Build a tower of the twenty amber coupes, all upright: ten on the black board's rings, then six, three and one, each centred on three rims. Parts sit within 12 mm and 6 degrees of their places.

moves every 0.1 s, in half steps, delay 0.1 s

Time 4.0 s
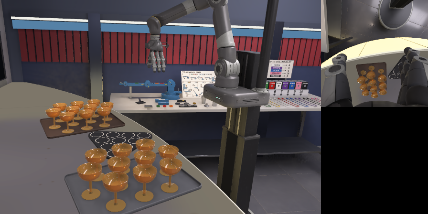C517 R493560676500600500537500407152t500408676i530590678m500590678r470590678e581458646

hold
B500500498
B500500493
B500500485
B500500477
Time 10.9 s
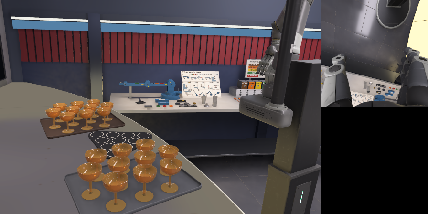C517 R685560675498600499409498459152t500408676i530590678m500590678r470590678e669458584

R456502496496510505500
R451502492498510507500
R447502490496512508500
R442504489493516508500
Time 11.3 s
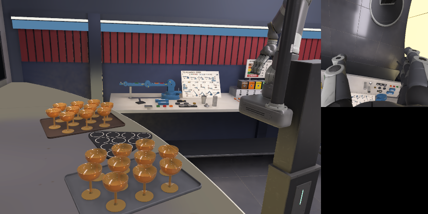C517 R675561673493600497406492467152t500408676i530590678m500590678r470590678e666457584

R436504489493516508500
R431504482493518508500
R426504479492518509500
R422502477492520509500
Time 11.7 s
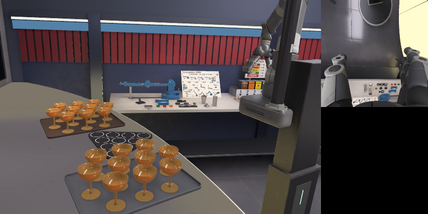C517 R659561670487599493403486481152t500408676i530590678m500590678r470590678e662456583

R418504472489522508500
R415504467486522508500
R407504460484522509500
R400504455483524511500
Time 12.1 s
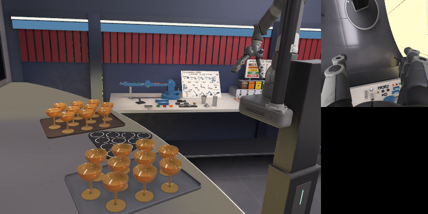C517 R640562662479597486402479500152t500408676i530590678m500590678r470590678e657456581

R390506448478524511500
R376506436475522514500
R361504423471520515500
R354502410468514517500
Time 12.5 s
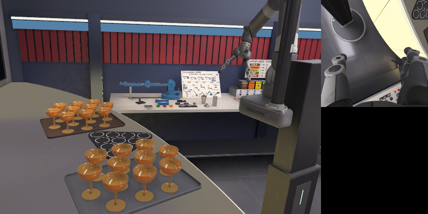C517 R612563648468591473406473521152t500408676i530590678m500590678r470590678e653455580

R354498400466510518500e500502513
R360492393465506519500e502502516
R369484384463504518500e500504520
R377478372458502514500e497504522
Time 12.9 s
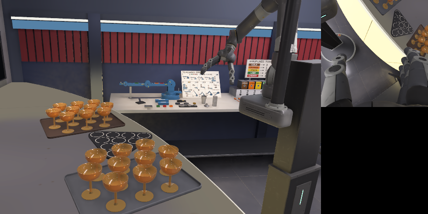C517 R580562623456577453411470534152t500408676i530590678m500590678r470590678e652456583

R387472362456502511500e494504522
R400466355453502508500
R415462349452500504500
R426460347453498501500
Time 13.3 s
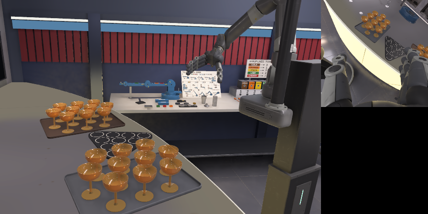C517 R558554590453555430412481544152t500408676i530590678m500590678r470590678e650457587

R436464353456498498500e491510534
R441474364465498497500e493514543
R445488388479500499500e490516550
R449500416492502499500e492516552
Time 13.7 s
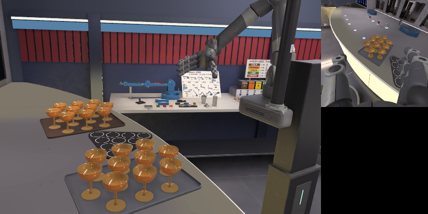C517 R544548560456537418411495545152t500408676i530590678m500590678r470590678e647459596

R453506438498506501500e492518549
R454508450502508503500e493518543
R456506453505508504500e489520541
R458504452504510502500e488520540
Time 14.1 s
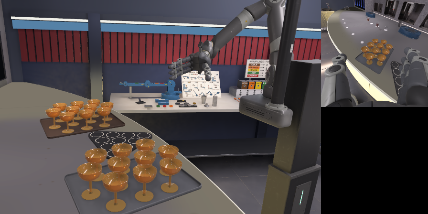C517 R534550547454537420413495548152t500408676i530590678m500590678r470590678e644464607

R461502452503512500500e486522541
R464498452502512499500e483524541
R466496453500512500500e480526540
R469496453500512497500e478530540
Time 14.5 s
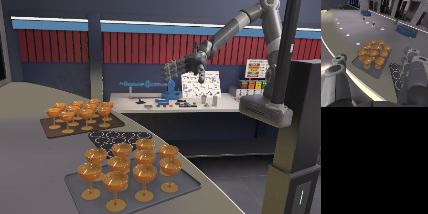C517 R526550536448538423416497555152t500408676i530590678m500590678r470590678e640469616

R474494452499512496500e475530539
R476492455499512496500e473532538
R483494458501514494500e471534537
R486492458500514493500e469534536
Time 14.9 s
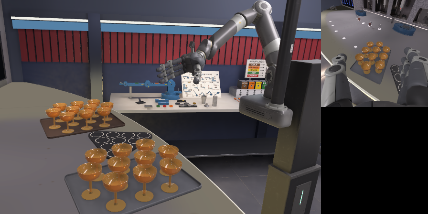C517 R521549526444540428422501562152t500408676i530590678m500590678r470590678e633476624

R490492460500512493500e465538534
R492492463498512494500
R496490465500510493500e465538529
R502490466500508493500e467528515
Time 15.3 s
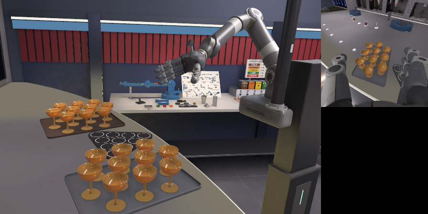C517 R519547517440543432427507568152t500408676i530590678m500590678r470590678e625484630

R507488462501508494500e465534517
R509482466502506496500e462538519
R510480470503504498500e462536516
R511480472504504499500e461536512
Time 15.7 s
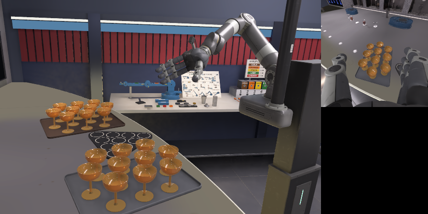C517 R521544510439546436431508572152t500408676i530590678m500590678r470590678e617492634

R514480472504504499500e462536509
R515480476504502499500e463536508
R515480481503502498500e465536507
R516480485503502498500e465534504
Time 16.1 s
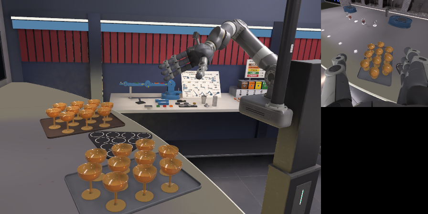C517 R524540504438549439433507574152t500408676i530590678m500590678r470590678e609500636

R517480487504502499500e467532503
R517482489504502499500e467532500
R516484491504502499500e467532500
R515484493504502499500e468530497
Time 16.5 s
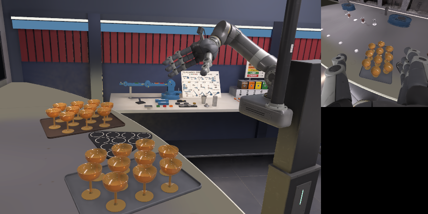C517 R528536502437551441434505575152t500408676i530590678m500590678r470590678e602507636

R515484496504500499500e472530496
R516486498503500498500e474528495
R514486499503502498500e474526495
R513488500504502499500e475524494
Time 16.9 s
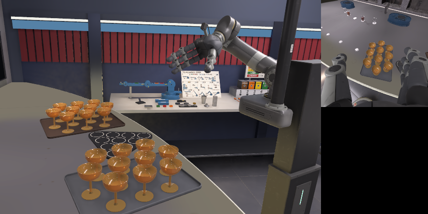C517 R531533502437554443435504576152t500408676i530590678m500590678r470590678e596513636

R511490502504500499500e478524494
R510490503e481522495
R511490504503500500500e481522495
R510490503504500499500e482516493
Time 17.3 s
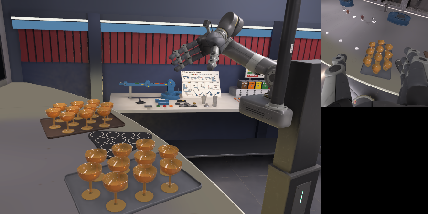C517 R533530502437555445435502576152t500408676i530590678m500590678r470590678e591519635

R508494504e484516492
R507494502e487514493
R505494504503500500500e488512494
R505494504e488512494
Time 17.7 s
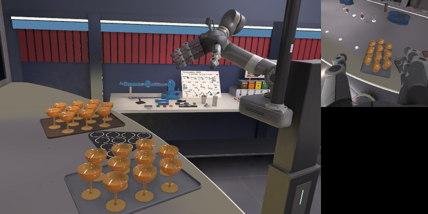C517 R535529503438557446435501576152t500408676i530590678m500590678r470590678e588522633

R505496504e492508493
R504498502502500499500e493508498
R502498503e494506495
R501498502e496504498
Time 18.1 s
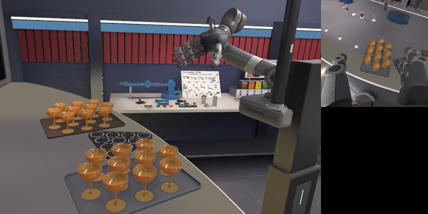C517 R536528504438557446435500576152t500408676i530590678m500590678r470590678e586524633

R501498502e497504500
hold
hold
hold
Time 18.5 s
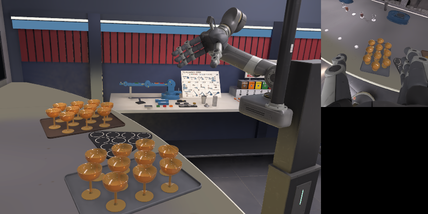C517 R536528504438557447435500576152t500408676i530590678m500590678r470590678e586525633

R500504500
R500514500e500512500
R500528500e500526500
R500540500e500536500
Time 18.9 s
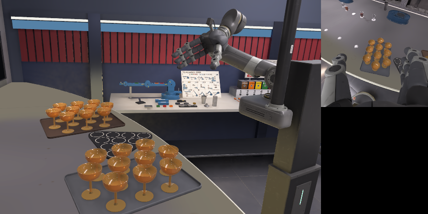C517 R536532504438557447435500576152t500408676i530590678m500590678r470590678e586528633

R500542500e501538502
R501542502e500538500
R501534502e500532500
R500526500e502528499
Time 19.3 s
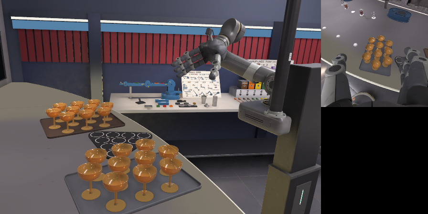C517 R536541504438557447435500576152t500408676i530590678m500590678r470590678e586536633

R500534500e500534497
R502538499e499538498
R500534500e499536498
R500532500e500534500
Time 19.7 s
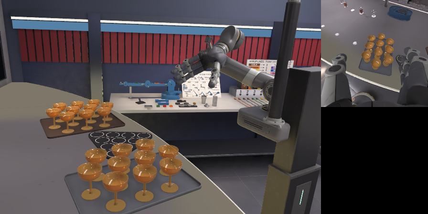C517 R536548504438557447435500576152t500408676i530590678m500590678r470590678e586544633

R500532500e500532500
R501534502e500532500
R501530502e500530500
R500528500e502528499
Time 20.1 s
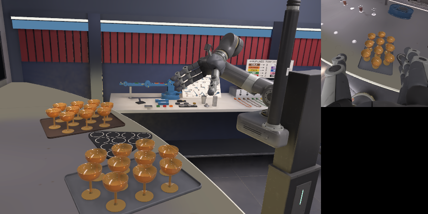C517 R536556504438557447435500576152t500408676i530590678m500590678r470590678e586551633

R500534500e500534497
R500538500e499538498
R500534500e499534498
R502532499e500530500
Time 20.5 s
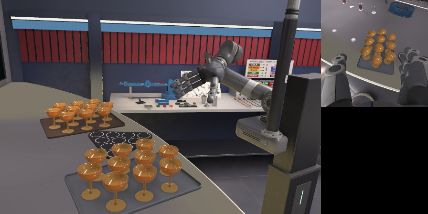C517 R535563504438557447435500576152t500408676i530590678m500590678r470590678e586559633

R502530499e502530499
R500522500e500530497
R501510502e499518496
hold
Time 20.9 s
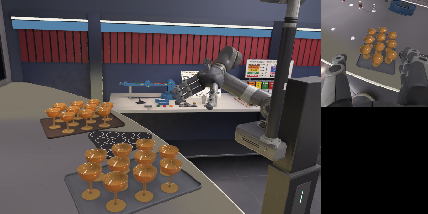C517 R536568504438557447435500576152t500408676i530590678m500590678r470590678e586564633

hold
hold
hold
R497508500t500502500i500498500m500498500r500498500
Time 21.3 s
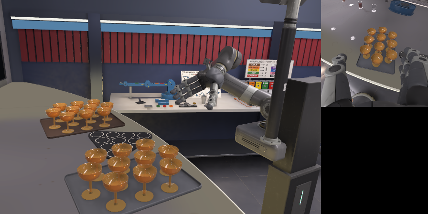C517 R536568504438557447435500576152t500408676i530590678m500590678r470590678e586564633

R494516499t500511500i500489500m500489500r500489500
R492524499t500512500i500488500m500488500r500488500
R489530498t500510499i500489499m500489499r500489499
R488534497t500508499i500490499m500490499r500490499e489530498
